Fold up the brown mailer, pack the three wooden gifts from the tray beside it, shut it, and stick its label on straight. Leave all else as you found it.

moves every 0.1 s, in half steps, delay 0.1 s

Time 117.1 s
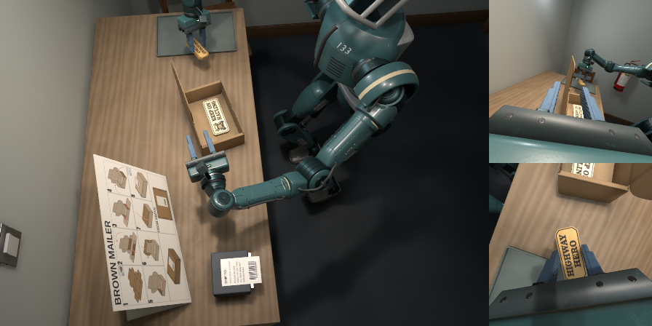C566 R457779494501594466424479439041e505749566 L465741386466500594594500534039e551761363

R521494395496526499500
R532498395497522497500
R538500395498518495500
R537502397499516496500
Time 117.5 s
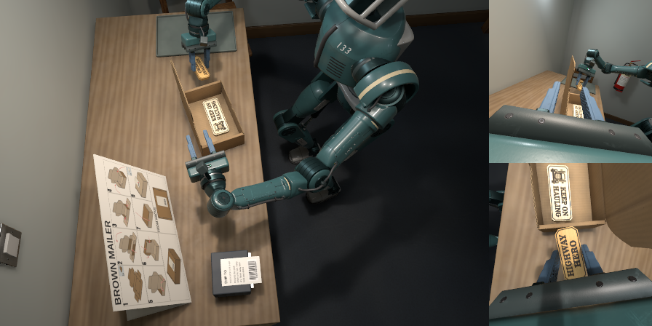C566 R462778471495593463413478456041e498752553 L466741386466500594594500534039e551761363

R537504397500512494500
R539506397499508491500
R537508405498504493500
R524506441499502496500
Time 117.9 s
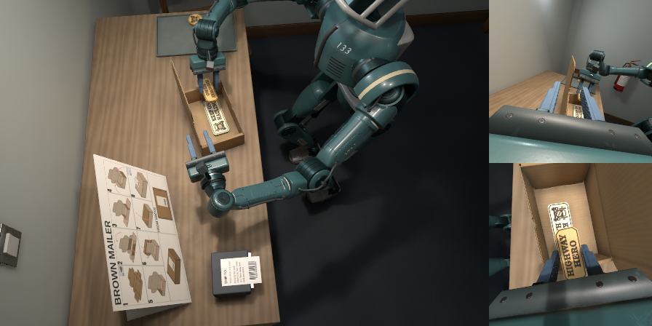C566 R470779448496593463408482465041e492754535 L465741386466500594594500534039e551761363

hold
hold
R499500502
R501506498
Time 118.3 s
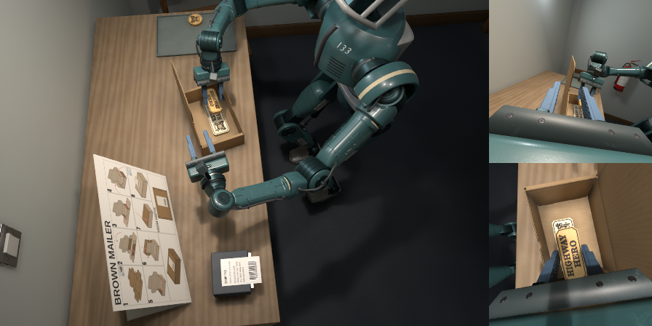C566 R473780440497593463408483466041e491755528 L465741386466500594594500534039e551761363

R505536491503500491500
R508566484507502479500e504518478
R507572488508500477500
R501560496506500483500
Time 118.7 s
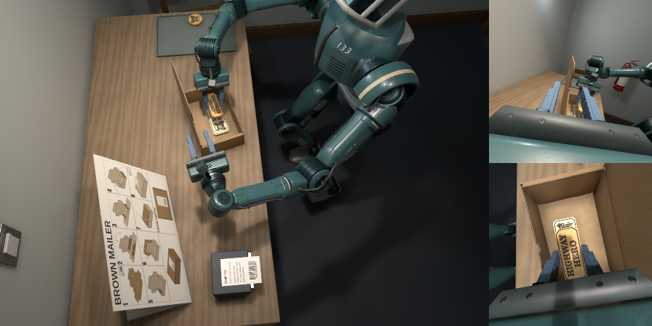C566 R474787438504594466406492466041e492757525 L466741386466500594594500534039e551761363

R502548501503500491500
R502536501501500498510
R500520500500500500500
hold
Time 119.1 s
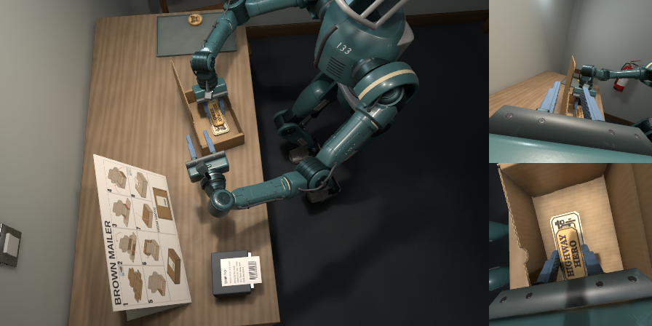C566 R474798438512594469406500465046e493762523 L465741386466500594594500534039e551761363

hold
R499494502
R499456504497500508500
R497416508494500517500
